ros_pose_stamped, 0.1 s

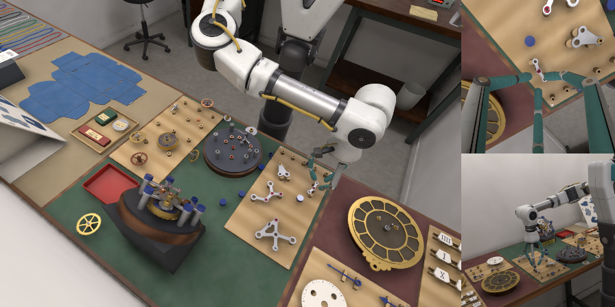R 330 255 924, 0 0 -100, -94 -35 0, 25, tips 0 -19 199, 16 9 200, -17 10 199. Camera 827 175 1547, -56 -25 -79, -50 86 8
pose: {position: {x: 0.3304, y: 0.2546, z: 0.9235}, orientation: {x: -0.822, y: 0.570, z: 0.001, w: 0.001}}
gripper: {position: 0.0253}
thumb: {thumb_x: 0.0000, thumb_y: -0.0191, thumb_z: 0.1994}
index: {index_x: 0.0164, index_y: 0.0094, index_z: 0.1996}
middle: {middle_x: -0.0166, middle_y: 0.0098, middle_z: 0.1995}

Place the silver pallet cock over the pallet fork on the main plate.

pose: {position: {x: 0.3331, y: 0.2519, z: 0.9168}, orientation: {x: -0.822, y: 0.570, z: 0.001, w: 0.001}}
gripper: {position: 0.0256}
thumb: {thumb_x: 0.0000, thumb_y: -0.0185, thumb_z: 0.1994}
index: {index_x: 0.0164, index_y: 0.0091, index_z: 0.1994}
middle: {middle_x: -0.0166, middle_y: 0.0099, middle_z: 0.1994}
